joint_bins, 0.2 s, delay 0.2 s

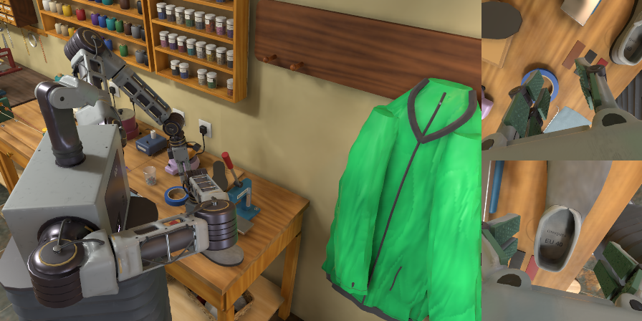R joints 83 -21 -112 79 -92 69 -42, 315 270 954, 0 -1 -100, -60 -80 1, 112. L joints 27 129 -68 136 -82 34 16, 272 499 1039, 14 -8 -99, 9 -99 10, 50. Torso joints 504. Camera 323 -795 2002, 11 81 -57, 99 -12 2

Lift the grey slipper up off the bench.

114 129 128 120 116 129 124 255 150 135 135 130 153 144 102 114 128
